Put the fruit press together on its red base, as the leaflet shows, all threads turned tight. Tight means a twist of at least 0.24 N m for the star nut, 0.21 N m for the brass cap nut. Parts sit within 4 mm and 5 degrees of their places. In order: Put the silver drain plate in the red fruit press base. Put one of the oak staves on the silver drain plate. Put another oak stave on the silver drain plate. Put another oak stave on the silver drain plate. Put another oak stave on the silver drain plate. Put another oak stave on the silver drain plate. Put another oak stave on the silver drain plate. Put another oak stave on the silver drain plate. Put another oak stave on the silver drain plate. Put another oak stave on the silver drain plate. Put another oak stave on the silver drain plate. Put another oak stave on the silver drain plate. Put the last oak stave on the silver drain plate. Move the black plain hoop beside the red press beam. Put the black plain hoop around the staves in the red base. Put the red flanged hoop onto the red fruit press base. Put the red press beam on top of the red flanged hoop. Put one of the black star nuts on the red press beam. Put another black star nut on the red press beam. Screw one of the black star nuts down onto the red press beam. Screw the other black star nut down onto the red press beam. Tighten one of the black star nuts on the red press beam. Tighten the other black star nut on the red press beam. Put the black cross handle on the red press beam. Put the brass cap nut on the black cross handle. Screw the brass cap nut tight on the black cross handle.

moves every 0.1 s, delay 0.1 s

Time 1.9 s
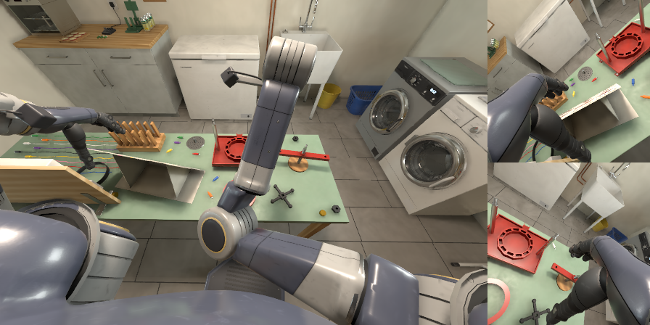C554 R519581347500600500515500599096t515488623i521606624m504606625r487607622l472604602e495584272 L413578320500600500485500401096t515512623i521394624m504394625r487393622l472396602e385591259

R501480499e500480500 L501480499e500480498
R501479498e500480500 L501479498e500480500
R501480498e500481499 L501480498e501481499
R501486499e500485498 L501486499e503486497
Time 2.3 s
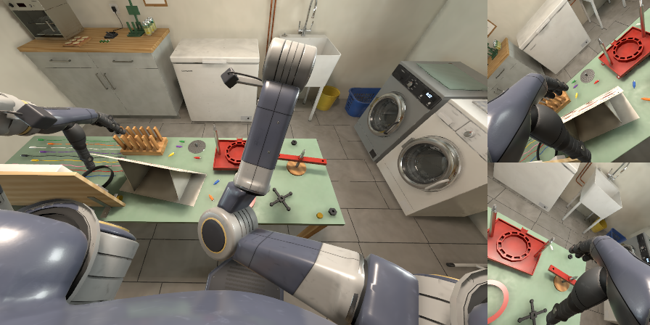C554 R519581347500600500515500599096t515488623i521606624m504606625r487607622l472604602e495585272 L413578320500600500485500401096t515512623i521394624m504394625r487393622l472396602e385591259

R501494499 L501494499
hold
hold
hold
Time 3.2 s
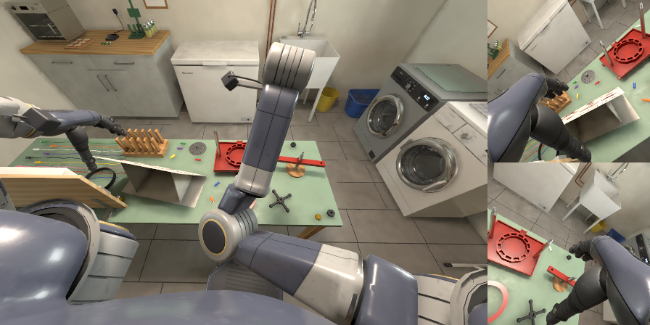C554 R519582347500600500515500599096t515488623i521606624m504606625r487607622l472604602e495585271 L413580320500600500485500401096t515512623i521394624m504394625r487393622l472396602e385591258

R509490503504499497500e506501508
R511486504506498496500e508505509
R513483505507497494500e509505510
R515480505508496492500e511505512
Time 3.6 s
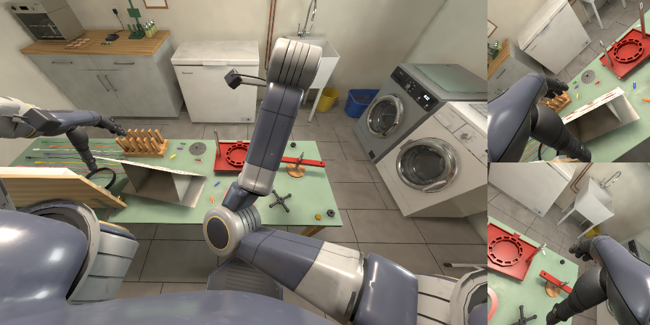C554 R523579349505600507513493599096t515488623i521606624m504606625r487607622l472604602e497586274 L413580320500600500485500401096t515512623i521394624m504394625r487393622l472396602e385591258

R517477505510496491500e513507514
R518475504511495490500e515508515
R518472503511495487500e517507516
R518470503511494485500e520507517
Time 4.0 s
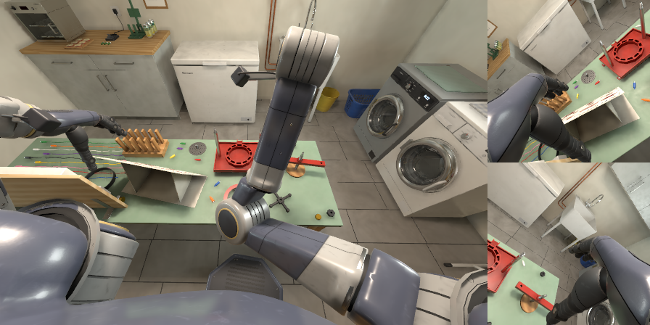C554 R530569353518596521504478597096t515488623i521606624m504606625r487607622l472604602e502588280 L413580320500600500485500401096t515512623i521394624m504394625r487393622l472396602e385591258

R516470501512493483500e522509516
R515469499512493481500e524510516
R513469498511493478500e527509517
R510470497511492476500e530510516
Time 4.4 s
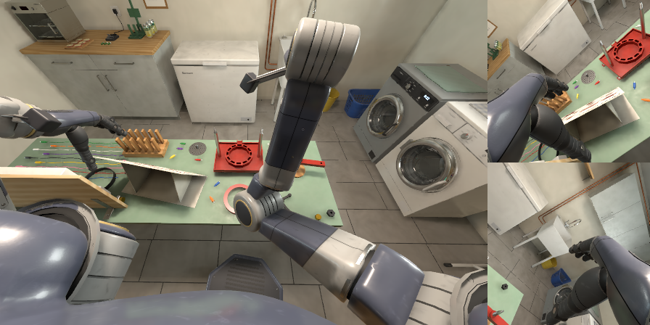C554 R537555355538583540487462592096t515488623i521606624m504606625r487607622l472604602e512592287 L413580320500600500485500401096t515512623i521394624m504394625r487393622l472396602e385591258

R506472495510492474500e531510514
R503475494509492472500e534510514
R503480496508492476500e539508515
R507487501506495488500e543504516
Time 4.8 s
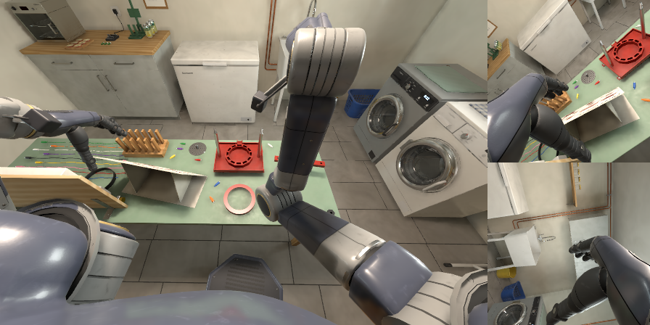C554 R540542354560556557460459582096t515488623i521606624m504606625r487607622l472604602e525596294 L413580320500600500485500401096t515512623i521394624m504394625r487393622l472396602e385592258

R513494505504497499500e546499516
R517500507502498503500e547497513
R519504506500499504500e550496510
R519506505499499506500e552494507
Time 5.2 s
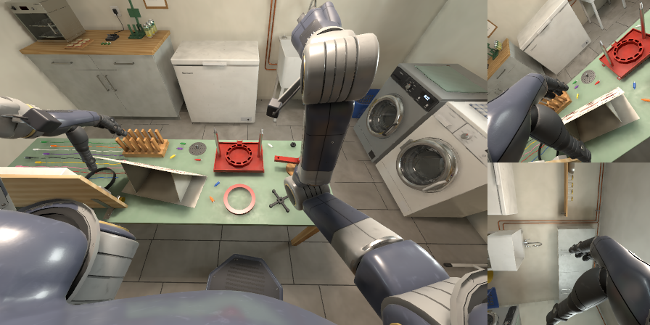C554 R545538356562546564451458577096t515488623i521606624m504606625r487607622l472604602e545597300 L413580320500600500485500401096t515512623i521394624m504394625r487393622l472396602e385591258

R519506505499498507500e553493503
R519505505499497508500e553491499
R519504504499496510500e553489495
R520506501498496511500e553488490
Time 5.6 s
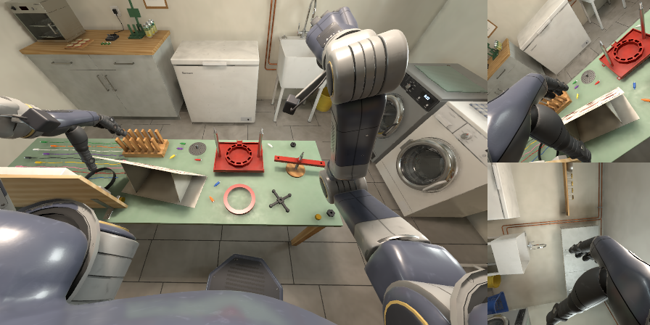C554 R552541359556552565454455576096t515488623i521606624m504606625r487607622l472604602e568593302 L413580320500600500485500401096t515512623i521394624m504394625r487393622l472396602e385591258

R520509499496497512500e552487486
R521513496494498512500e550487481
R522516494493499513500e549487476
R522519491492500513500e546487472
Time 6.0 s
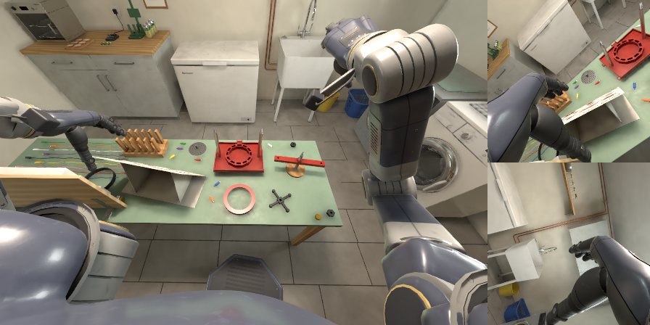C554 R560546360543564563458452577096t515488623i521606624m504606625r487607622l472604602e591588296 L413580320500600500485500401096t515512623i521394624m504394625r487393622l472396602e385592258

R522523488490500510500e541488470
R522525486489500507500e538487467
R523527484488501506500e534487465
R523527482488502506500e530487464
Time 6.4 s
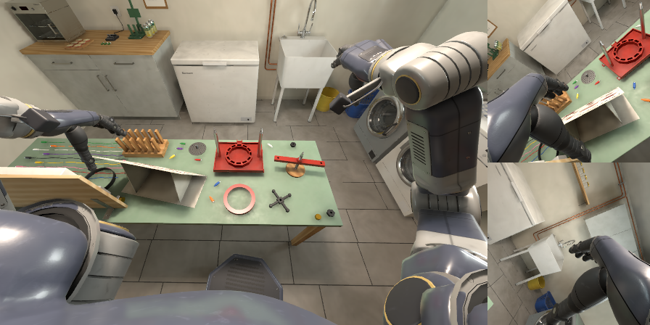C554 R569557355533579552466458584096t515488623i521606624m504606625r487607622l472604602e610582283 L413580320500600500485500401096t515512623i521394624m504394625r487393622l472396602e385591258

R523528480487503507500e526488464
R522528479487504508500e523488463
R520527478488504508500e519489463
R518525477489505509500e515490465
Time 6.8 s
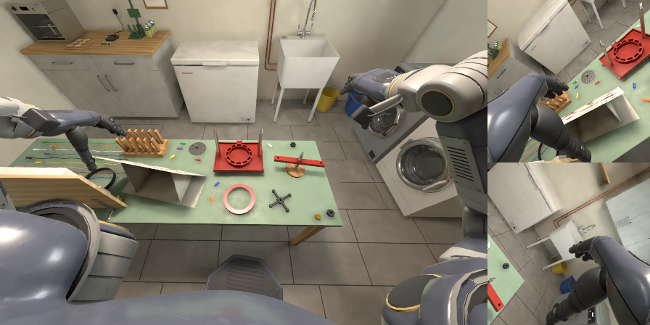C554 R578570347526590535473472592096t515488623i521606624m504606625r487607622l472604602e622577267 L413580320500600500485500401096t515512623i521394624m504394625r487393622l472396602e385592258

R517523476489506509500e512490467
R515521476489506509500e510490469
R513518477490505508500e508491471
R511516479492505508500e505492474
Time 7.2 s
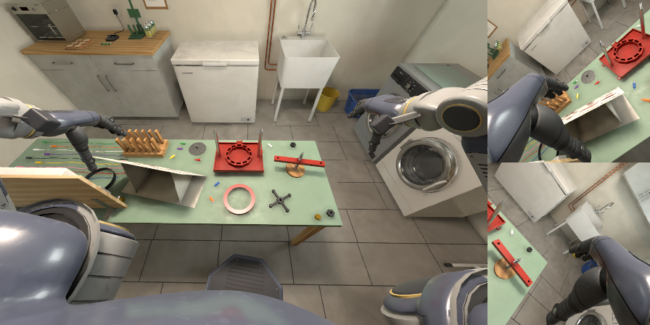C554 R585581336516597517484485598096t515488623i521606624m504606625r487607622l472604602e628573251 L413580320500600500485500401096t515512623i521394624m504394625r487393622l472396602e385592258

R509514481493506508500e503494477
R508512483493505507500e502494481
R506509486495504505500e501494486
R505507488496504504500e501496488
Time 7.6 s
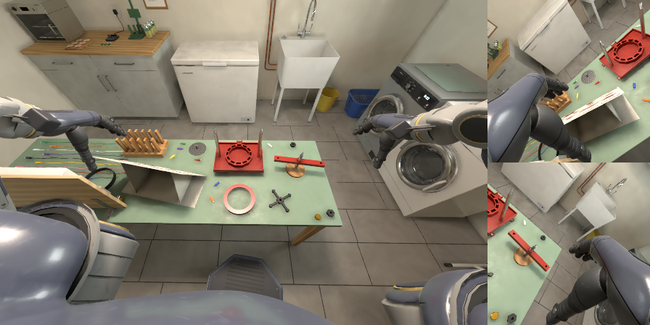C554 R589588328505600505493496600096t515488623i521606624m504606625r487607622l472604602e629571241 L413580321500600500485500401096t515512623i521394624m504394625r487393622l472396602e385592258

R503505491497503503500e501497490
R502502494498502502500e501498493
hold
R500500498
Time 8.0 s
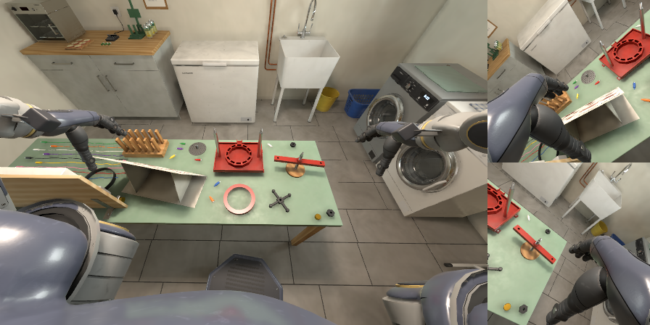C554 R591590324501600500498500600096t515488623i521606624m504606625r487607622l472604602e630569236 L413580321500600500485500401096t515512623i521394624m504394625r487393622l472396602e385592258

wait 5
R500499498
hold
R500499498
hold
hold
hold
L500500498
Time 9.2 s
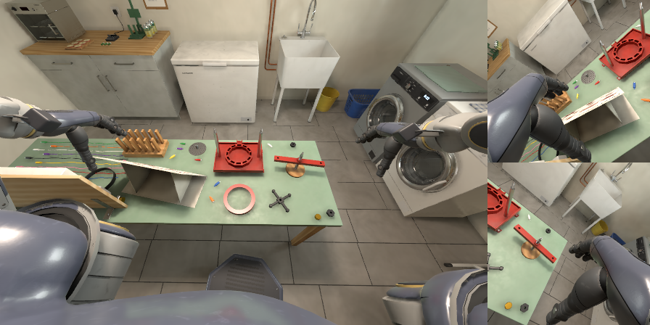C554 R591590323501600500498500600096t515488623i521606624m504606625r487607622l472604602e630569236 L413580321500600500485500401096t515512623i521394624m504394625r487393622l472396602e385592258

L499502498499499500500
L498505497498499499500
L498509496498498498500
L497512494497498497500e502505489
L497515493496497497500e502505486
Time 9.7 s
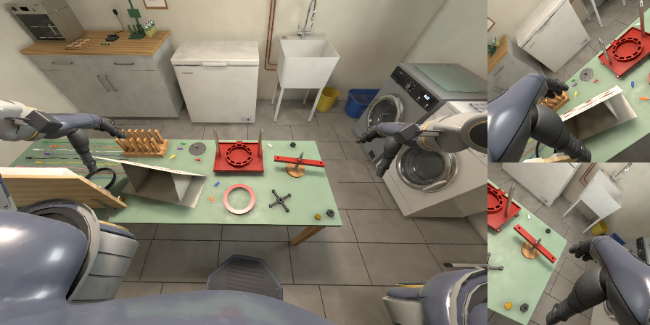C554 R591590323501600500498500600096t515488623i521606624m504606625r487607622l472604602e630569236 L412582320502600497487498401096t515512623i521394624m504394625r487393622l472396602e385593257

L496517492495496497500e503506486
L496520491494496496500e505508485
L497523490493496494500e507510483
L498526488493496494500e509511481
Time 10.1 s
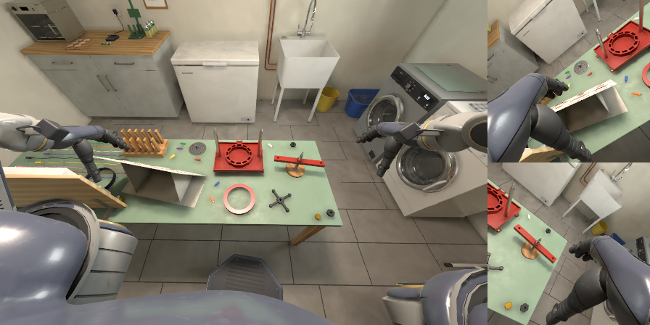C554 R591590323501600500498500600096t515488623i521606624m504606625r487607622l472604602e630569236 L411590316507599490492490401096t515512623i521394624m504394625r487393622l472396602e387596250

L499528487493495493500e510512479
L501529485492494492500e512513478
L504530484492494491500e515513478
L507532484492495491500e517514477
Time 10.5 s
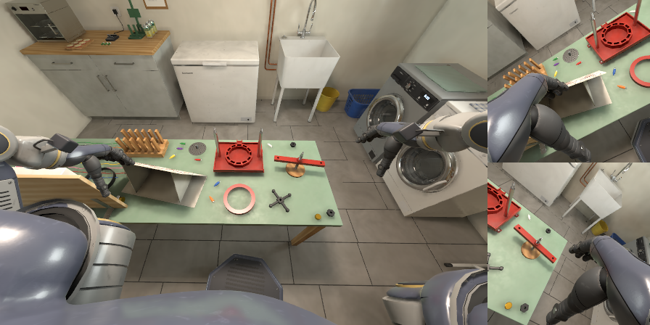C554 R591590323501600500498500600096t515488623i521606624m504606625r487607622l472604602e630569236 L411602311520596479497480402096t515512623i521394624m504394625r487393622l472396602e391601241

L510533483492495490500e519515477
L513532483493494489500e522516478
L517531484493494488500e524516479
L521530485494495487500e526515481
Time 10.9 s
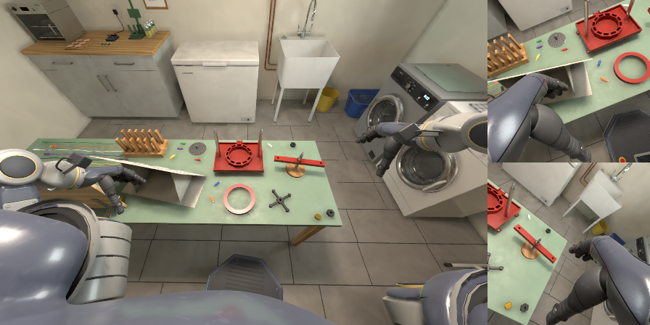C554 R591590324501600500498500600096t515488623i521606624m504606625r487607622l472604602e630569236 L416616304536588471501468405096t515512623i521394624m504394625r487393622l472396602e400608231

L525529487495495486500e529516482
L529526489496495485500e532516485
L533522493497495484500e533516489
L536518497498495484500e535515492
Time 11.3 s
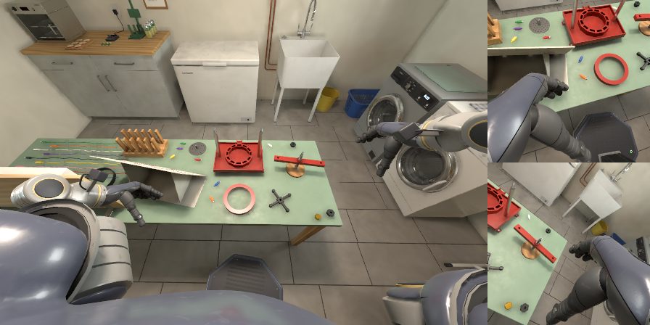C554 R591590324501600500498500600096t515488623i521606624m504606625r487607622l472604602e630569236 L428629298557576468501460408096t515512623i521394624m504394625r487393622l472396602e413615223

L538514501499496485500e535515496
L539509506501497485500e536515501
L540503511503497485500e536515505
L539497516504497485500e535514509
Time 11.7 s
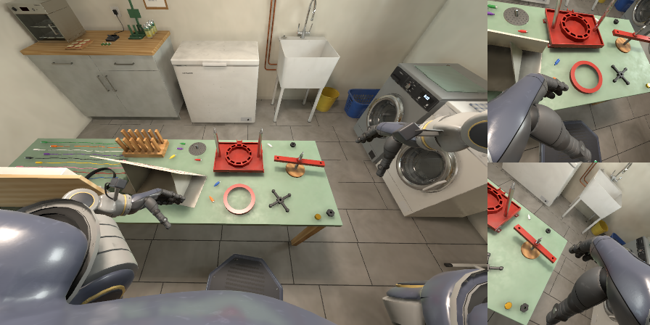C554 R591590324501600500498500600096t515488623i521606624m504606625r487607622l472604602e630569236 L446635299575559471497459409096t515512623i521394624m504394625r487393622l472396602e429622222

L538492521506497486500e533513513
L535487525508498487500e531512517
L532481527509498488500e528511522
L528476529510498490500e524510525
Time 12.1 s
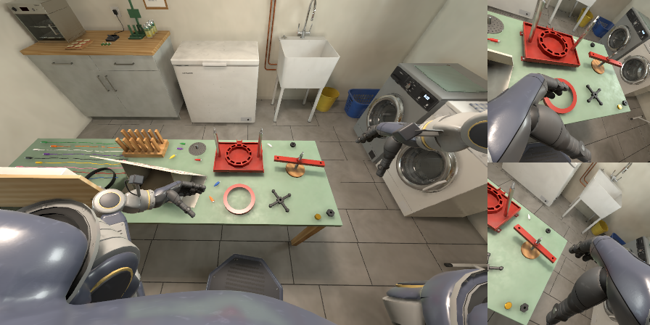C554 R591590324501600500498500600096t515488623i521606624m504606625r487607622l472604602e629569236 L463631309587544478492469405096t515512623i521394624m504394625r487393622l472396602e443628228

L524471531511499492500e520508529
L520468532512499493500e515506532
L515466532513499495500e510505533
L510465530513499497500
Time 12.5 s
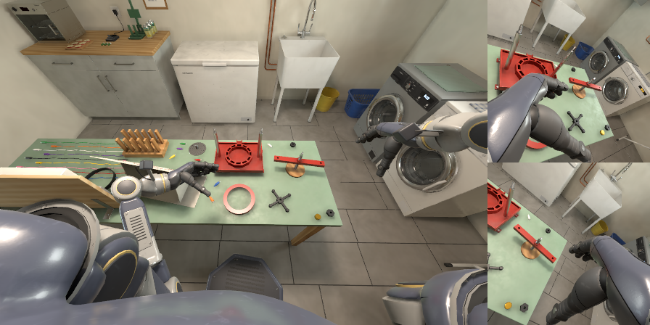C554 R590590324501600500498500600096t515488623i521606624m504606625r487607622l472604602e629569236 L475619323593535486491486401096t515512623i521394624m504394625r487393622l472396602e452632240

L507464528513499499500
L505464525513500502500e494501534
L503466523513500504500e486499532
L500467522514499507500e481497532
